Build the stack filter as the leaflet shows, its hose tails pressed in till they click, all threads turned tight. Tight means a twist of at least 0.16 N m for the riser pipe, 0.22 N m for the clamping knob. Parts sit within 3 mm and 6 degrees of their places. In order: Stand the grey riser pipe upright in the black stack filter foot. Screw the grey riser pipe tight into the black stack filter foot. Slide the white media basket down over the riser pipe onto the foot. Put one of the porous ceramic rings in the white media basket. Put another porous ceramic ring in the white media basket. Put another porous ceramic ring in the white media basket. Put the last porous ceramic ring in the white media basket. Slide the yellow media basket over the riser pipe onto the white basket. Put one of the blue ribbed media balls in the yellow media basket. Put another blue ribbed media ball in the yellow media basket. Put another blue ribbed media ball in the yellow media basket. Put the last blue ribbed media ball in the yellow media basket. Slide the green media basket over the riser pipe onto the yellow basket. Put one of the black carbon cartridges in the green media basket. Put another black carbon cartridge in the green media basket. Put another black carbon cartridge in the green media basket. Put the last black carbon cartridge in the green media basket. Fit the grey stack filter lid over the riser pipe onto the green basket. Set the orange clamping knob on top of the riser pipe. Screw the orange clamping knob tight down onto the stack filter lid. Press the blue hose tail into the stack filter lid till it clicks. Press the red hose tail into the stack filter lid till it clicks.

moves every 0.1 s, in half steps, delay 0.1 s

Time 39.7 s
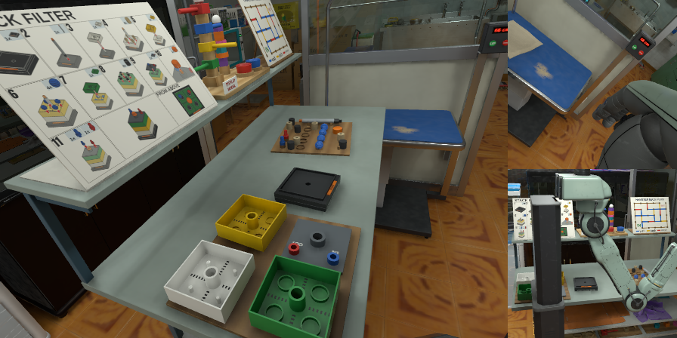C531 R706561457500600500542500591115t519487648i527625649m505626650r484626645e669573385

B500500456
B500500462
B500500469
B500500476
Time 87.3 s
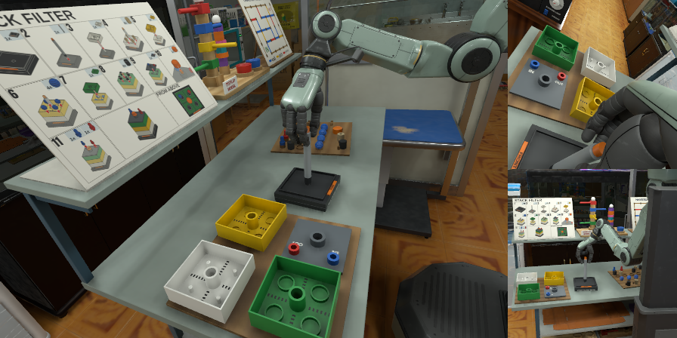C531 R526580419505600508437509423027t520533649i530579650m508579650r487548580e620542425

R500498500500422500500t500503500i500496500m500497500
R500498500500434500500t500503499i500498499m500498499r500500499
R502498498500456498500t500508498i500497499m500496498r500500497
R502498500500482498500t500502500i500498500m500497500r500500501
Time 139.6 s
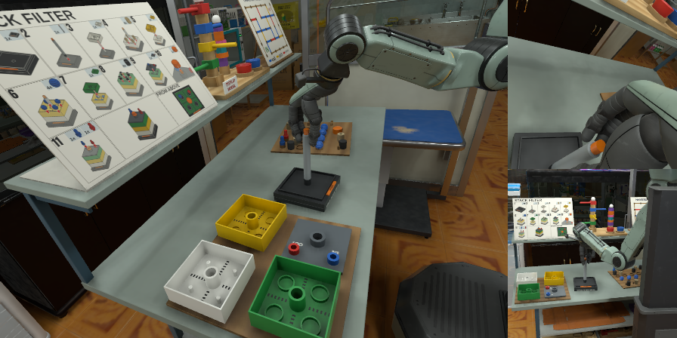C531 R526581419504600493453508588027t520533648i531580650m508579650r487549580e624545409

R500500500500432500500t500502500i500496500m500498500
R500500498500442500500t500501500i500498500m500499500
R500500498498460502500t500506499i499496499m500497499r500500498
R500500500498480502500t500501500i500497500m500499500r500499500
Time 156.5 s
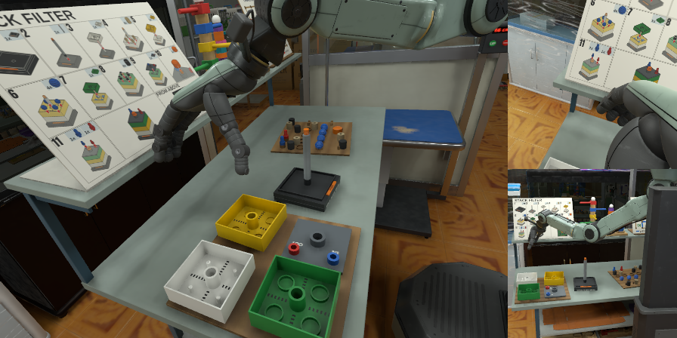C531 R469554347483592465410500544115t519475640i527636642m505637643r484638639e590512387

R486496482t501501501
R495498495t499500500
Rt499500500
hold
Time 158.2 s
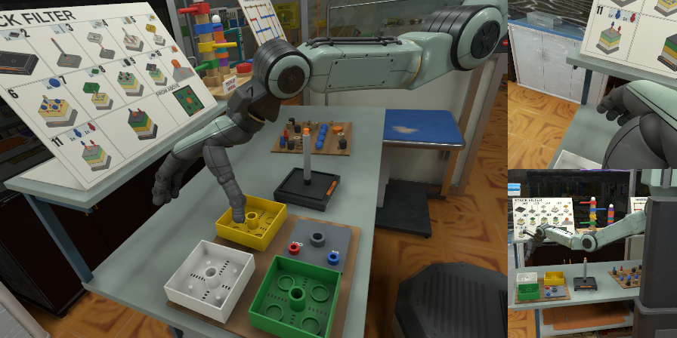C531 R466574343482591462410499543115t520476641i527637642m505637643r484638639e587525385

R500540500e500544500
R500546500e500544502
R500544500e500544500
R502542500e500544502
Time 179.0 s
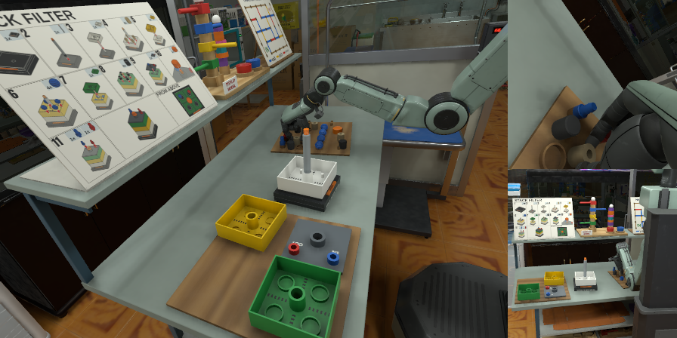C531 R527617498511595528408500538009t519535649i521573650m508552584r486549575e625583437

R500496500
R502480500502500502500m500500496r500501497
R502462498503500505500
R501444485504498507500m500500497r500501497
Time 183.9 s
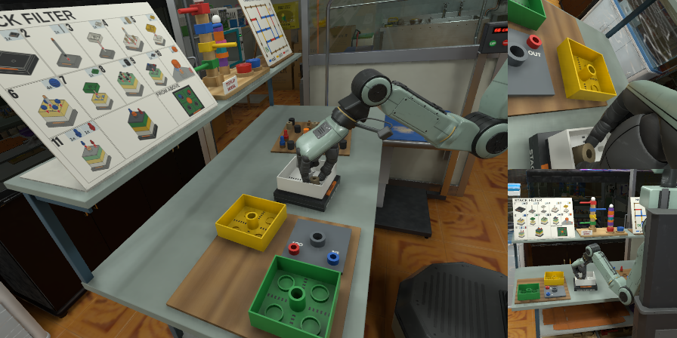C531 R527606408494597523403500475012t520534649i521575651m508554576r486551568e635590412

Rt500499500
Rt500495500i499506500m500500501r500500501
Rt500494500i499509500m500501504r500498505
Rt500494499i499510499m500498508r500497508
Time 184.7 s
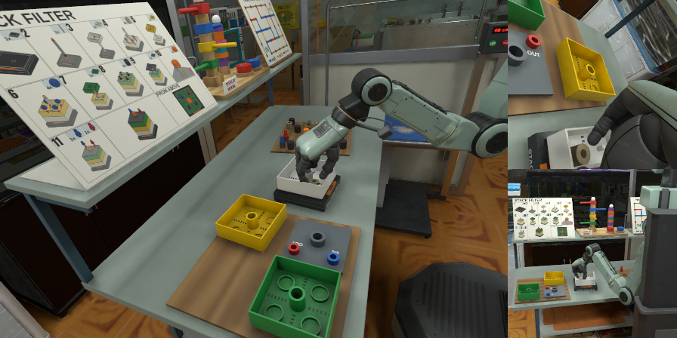C531 R527606408494597523403499475018t519529648i520581649m508552587r486548578e635590412

Rt501505500i500498500m500500501r500501499
Rt502508499i501495499m500500496r500500496
Rt501507499
R502500498t501505499i501496499m500500496r500500497
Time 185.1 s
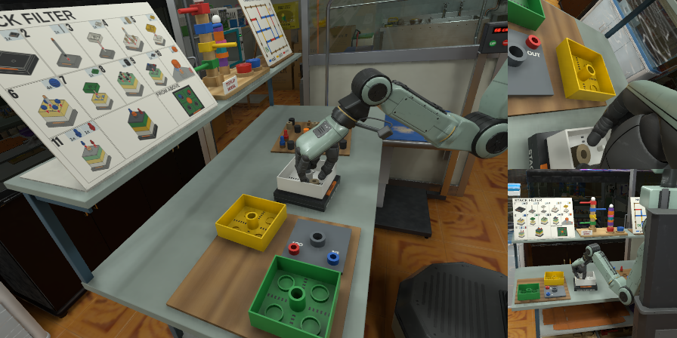C531 R527606408494597523403499475011t520534648i521577649m508552586r486549577e635590412

R502494500m500500496r500500497
R500484500500500502500t499495502i499505502m500500503r500500504
R500468500501500504500t499494502m500500503
R502444500501500506500
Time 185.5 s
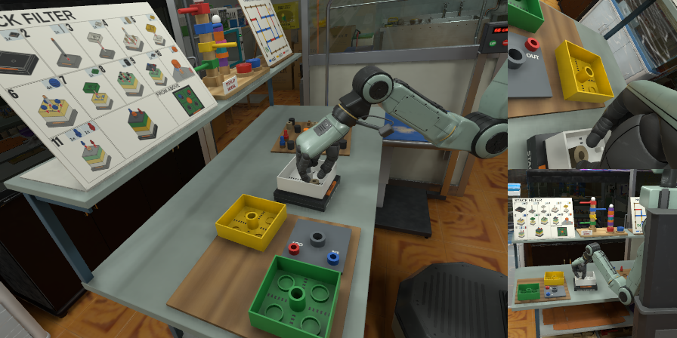C531 R527604408493597523403499475011t520535648i521578649m508552585r486548577e635590412

R502420500500500510500t500498500m500500503
R502406502500500512500
R502400502500500512500
R503402505500500510500m500501501
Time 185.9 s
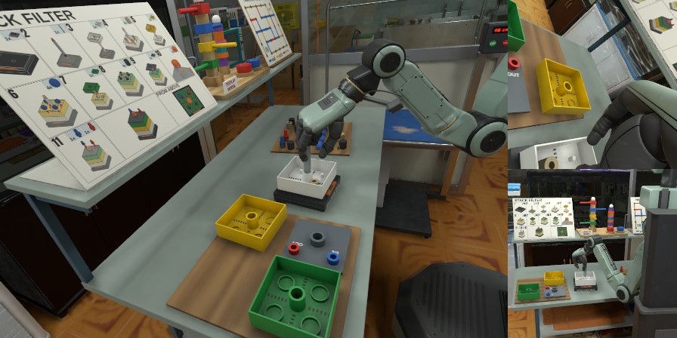C531 R528586408485596523404491475016t519531649i520581650m508552588r486548579e631588412

R507406513498500511500m500501501
R514422528498500509500t500497500i499503500
R519446545497500505500
R525474560494498501500
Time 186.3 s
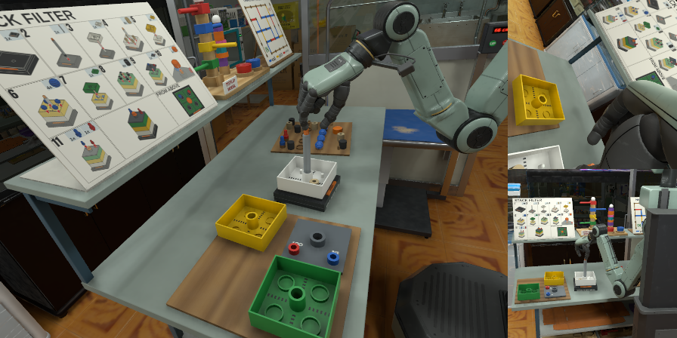C531 R530566414477595522405483475019t519529649i520583650m508553590r486548579e623585414

R532502575493498497500
R536524585493498493500
R535538589493498493500
R534544587492500491500
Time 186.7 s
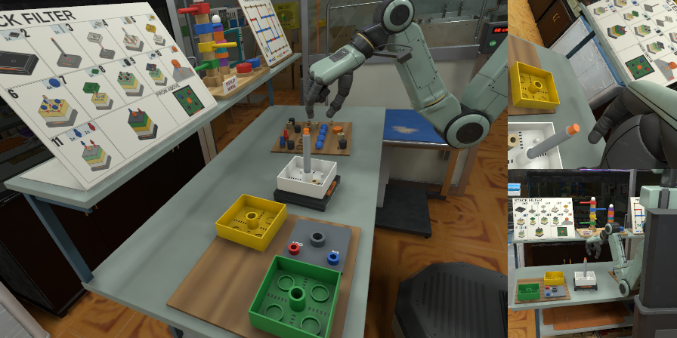C531 R537569428479596517405484474021t519528649i520584650m508553590r486548579e626586421

R534544585492500491500
R534544587492498491500
R534544587492498491500
R536544585492498491500
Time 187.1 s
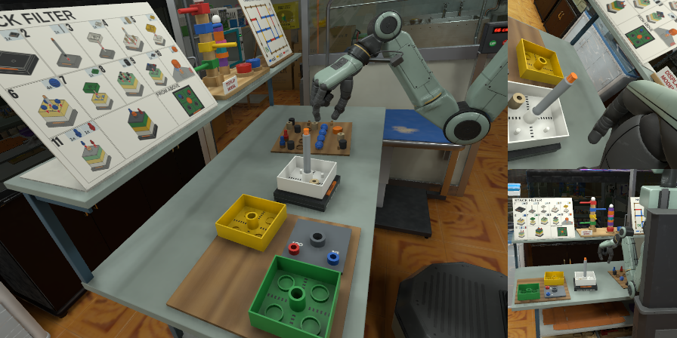C531 R545578447485598510404488474021t519528649i520584650m508553590r486548579e634588429

R536544585492498491500
R534544585494498491500
R534544587494498491500
R534544587494498491500
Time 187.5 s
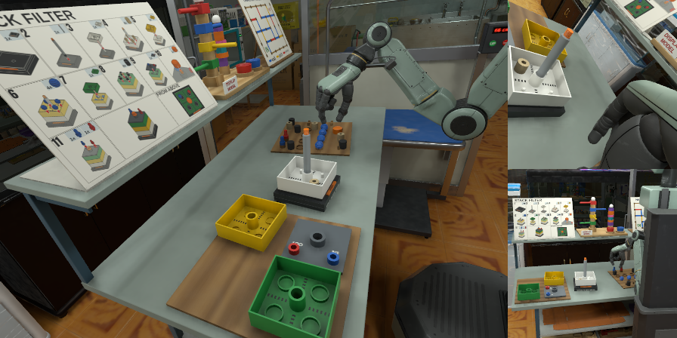C531 R554590468491600503404492472021t519528649i520584650m508553590r486548579e640588438

R534544585494498491500
R534544585494498491500
R534544587494498491500
R533542579494498493500
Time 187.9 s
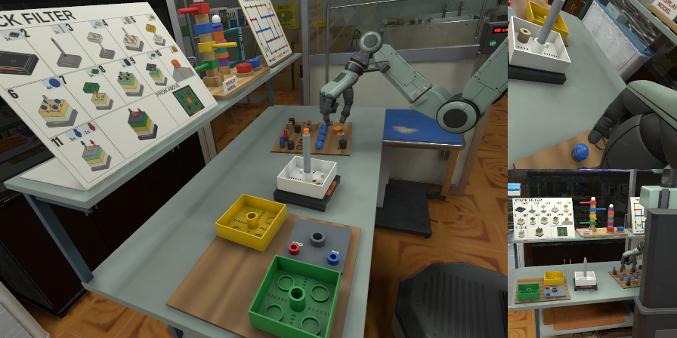C531 R561598484497600498404496471021t519528649i520584650m508553590r486548579e641587444

R529536570494498493500
R521526553497498495500
R513516534499498496500
R508510517
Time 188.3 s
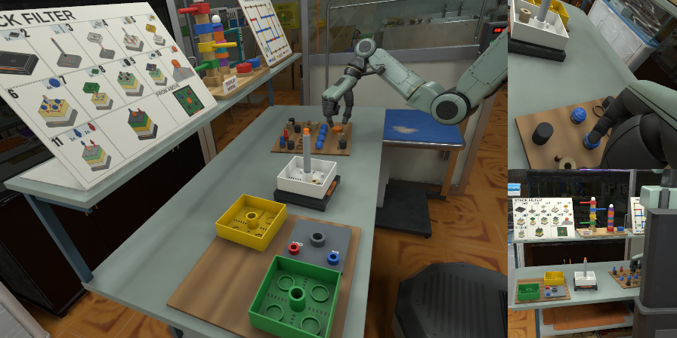C531 R567605498501600493405499469021t519528649i520584650m508553590r486548579e641584452

hold
hold
hold
hold
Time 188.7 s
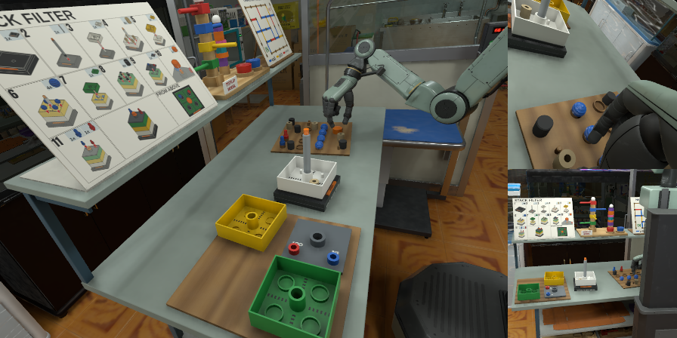C531 R568606499502600493405500469021t519528649i520584650m508553590r486548579e641584453

R502514489t500502500i500498500
R505528483
R507534482i500499500
R503536487
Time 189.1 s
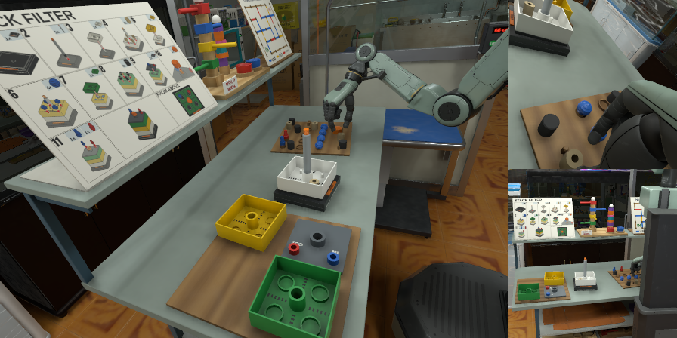C531 R569610497502600494405500469019t519530649i520582650m508553590r486548579e642585451

R501532494
R502526498
R500514500
hold
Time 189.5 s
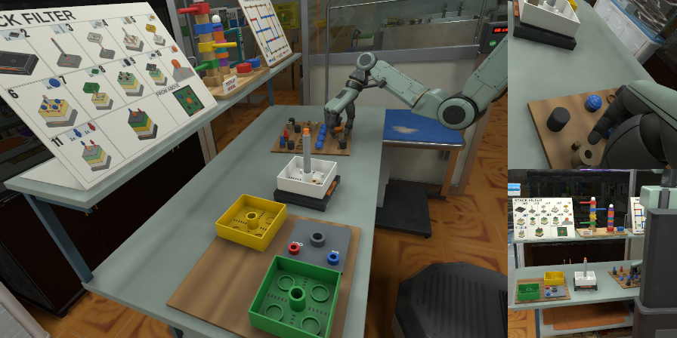C531 R569617496502600493405500469018t519530649i520583650m508553590r486548579e644587448

hold
Rt500502500i500497500
Rt500505500i501494500
Ri501494500
Rt500505500i501493500
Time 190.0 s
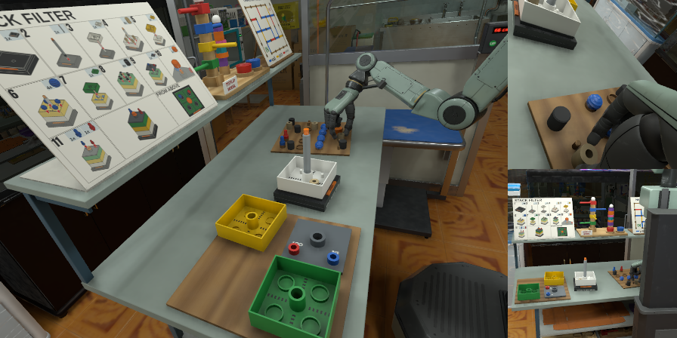C531 R569617496502600494405500469013t519533649i520579650m508553590r486548579e644587448

Rt500504500i501494500
Rt500501499i500497499
Rt501505498i501494498m500500498r500500498
Rt501508497i501493497m500499496r500500496
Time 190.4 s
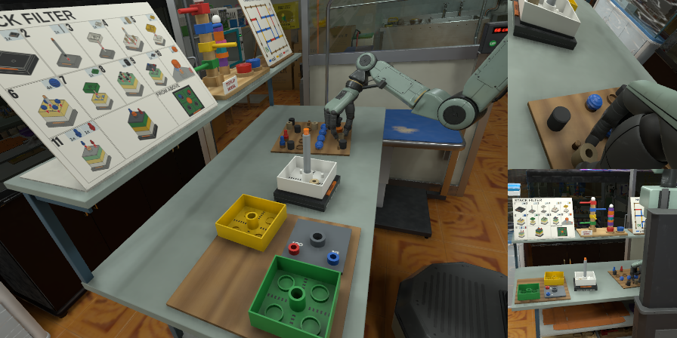C531 R569617496502600494405500469011t519534649i521575651m508553590r486548579e644587448

hold
Rm500500496r500500496
Rt501508499m500500496r500500497
Rm500500496r500500497
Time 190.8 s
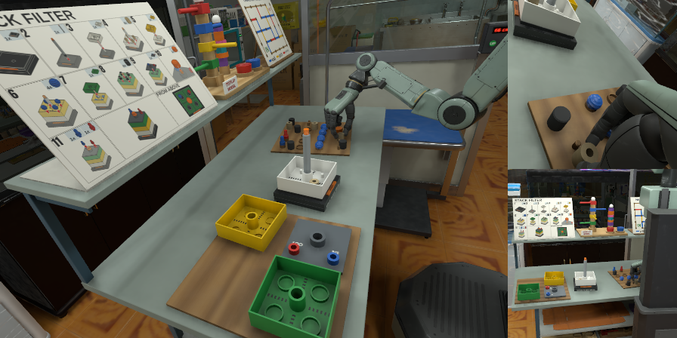C531 R569617496502600494405500469009t519536648i521575650m508552585r486549575e644587448

Rm500500496r500501497
R500496500
R500482500m500500496r500501497
R500464498
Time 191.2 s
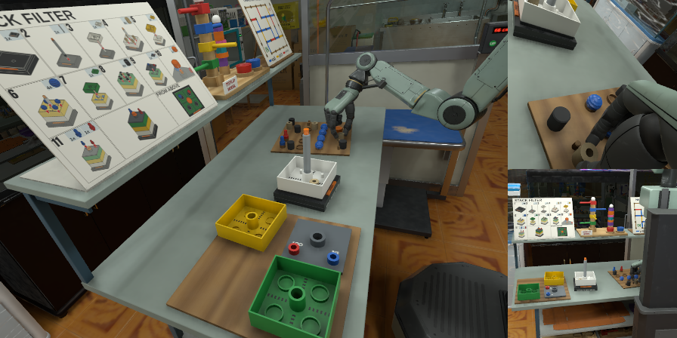C531 R569616496502600493405500469009t519536649i521575650m508552580r486549571e644587448

R494450489t502507498m500501497r500501497
R483446479
R469454459500502500500
R459464441m500501499r500501499
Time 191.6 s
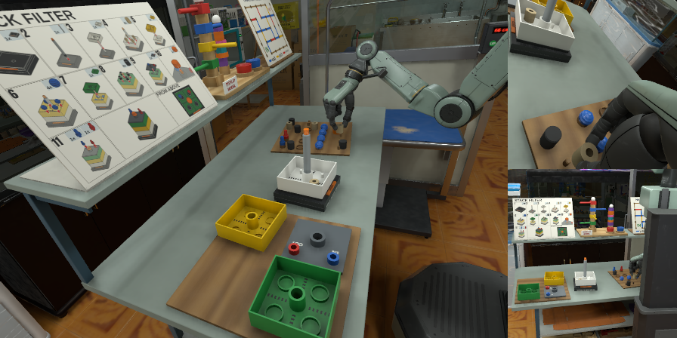C531 R567605492502600494405500469009t519536648i521575650m508553577r486550568e642586449

R450472427502502500500
R445476421502502502500
R444478418
R445478420500502502500
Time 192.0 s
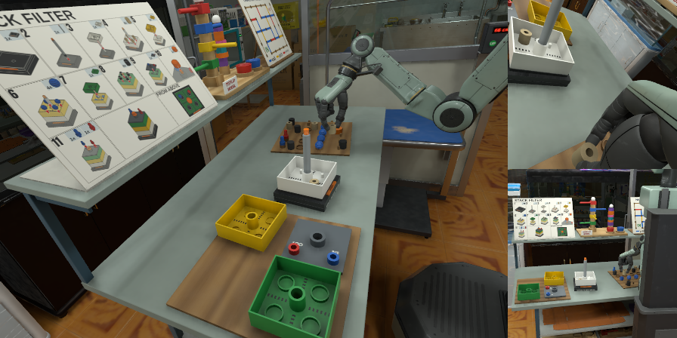C531 R555599476501600495404500471010t520536648i521575650m508554576r486551567e638586444

R443476420502502502500
R443476420502502502500
R445478420
R445478420500502502500
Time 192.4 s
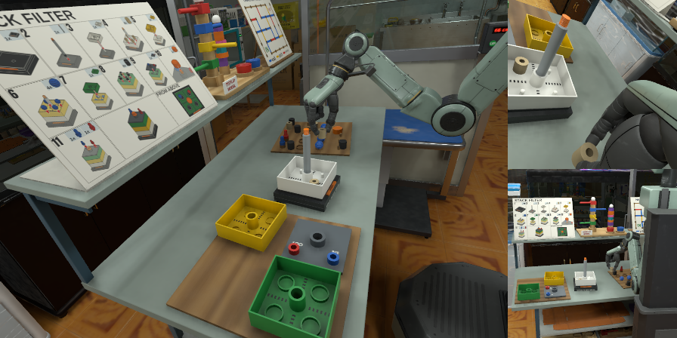C531 R542594459501600497404500472010t520536648i521575650m508554576r486551567e632586438

R445476420502502502500
R445478420502502502500
R447488423
R451500432500502502500
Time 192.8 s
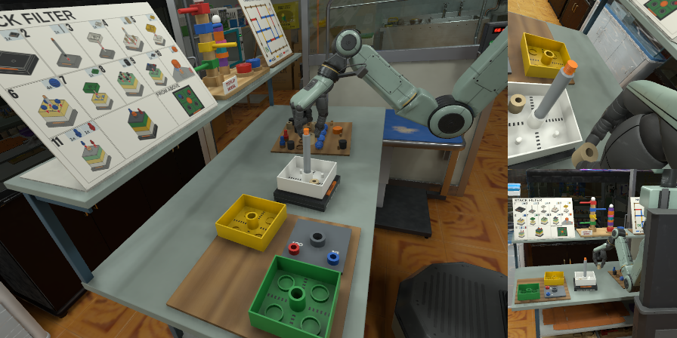C531 R530590441501600499404501474010t520536648i521575650m508554576r486551567e624583432

R462522446
R474540463500500502500
R488550480500500502500
R494552493
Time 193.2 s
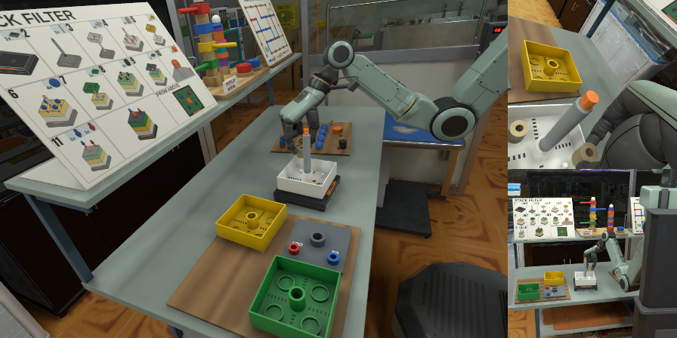C531 R522597430501600500403501474010t520536648i521575650m508554576r486551567e622583426

R500542498
R500528500
R500514500
hold
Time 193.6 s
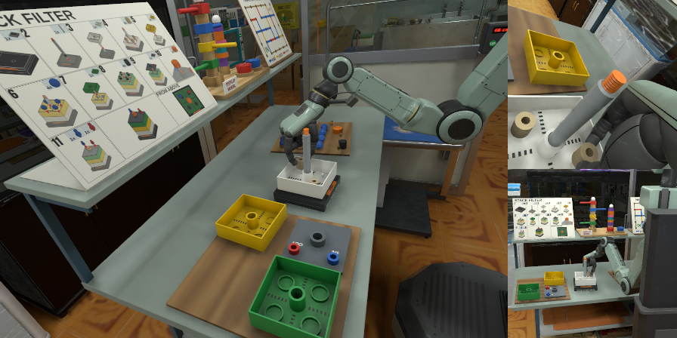C531 R522604430500600499403500474010t520536648i521575650m508554576r486551567e624585425

hold
R502504500
R504510499
R502512500
R500510500
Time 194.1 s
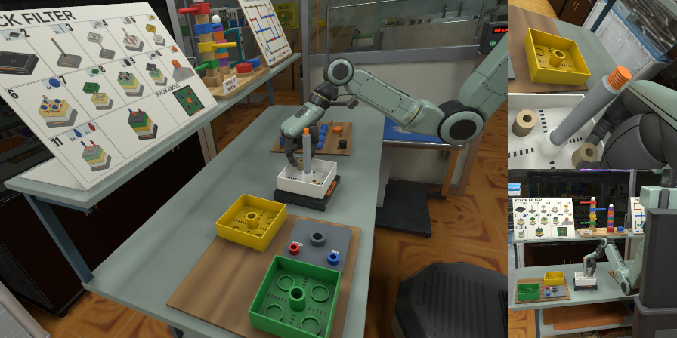C531 R522605430500600500403500474010t520536648i521575650m508554576r486551567e625585425

R500510500
R500508500
R500506500
R502502500
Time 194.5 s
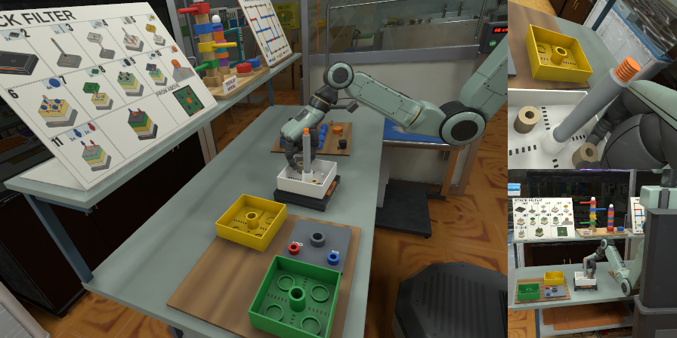C531 R522607430500600500403500474010t520536648i521575650m508554576r486551567e626586425

hold
hold
Rt501505499i500495499
Rt500502500i500498500
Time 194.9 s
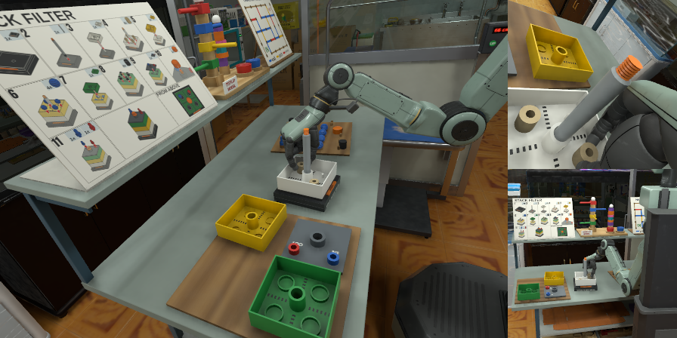C531 R522607430500600500403500474010t520536648i521575650m508554576r486551567e626586425

Rt500499500i500501500
hold
Rt500499500
Rt500499500i500501500
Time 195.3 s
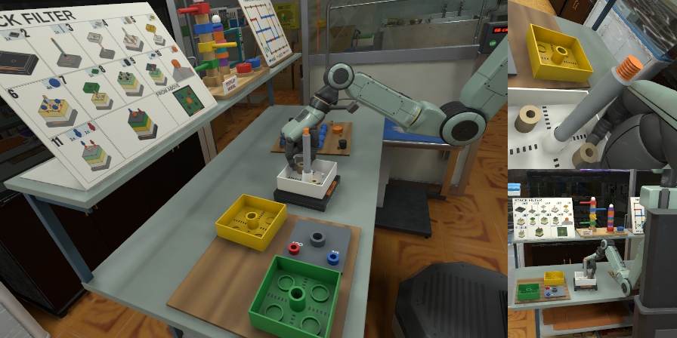C531 R522607430500600500403500474012t519534648i521577650m508554576r486551567e626586425

Rt500497500i500502500
Ri500502500
hold
hold
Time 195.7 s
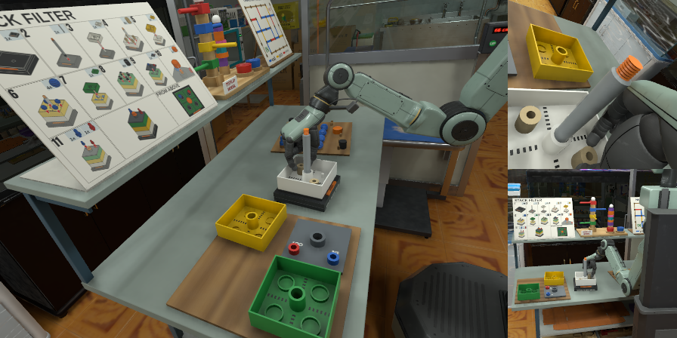C531 R522607430500600500403500474015t520532648i521579650m508554576r486551567e626586425

Rt500499500
R500496500
R500488500
R500474500m500500501r500500501
R501462504500502500500t500499500i499502500m500499506r500498506
R501454516500506500500t500497500i499504500m500498509r500499506
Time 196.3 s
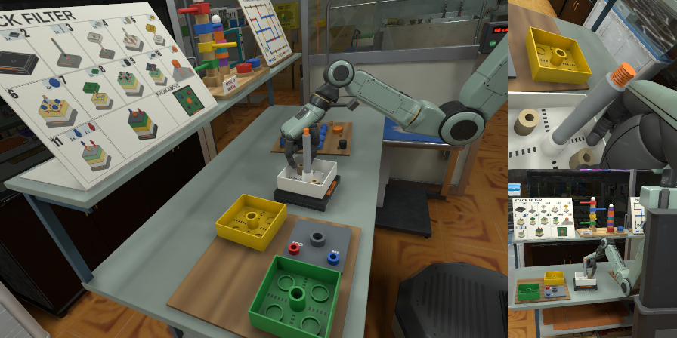C531 R522604430500600500403500474016t520532648i521579650m508554576r486551567e625585425

R501454535500510500500i499504500m500497506r500499506
R502468559500516500500m500498505r500499506
R502486581498522498500m500499504r500499506
R503500593498526498500m500500503r500499504
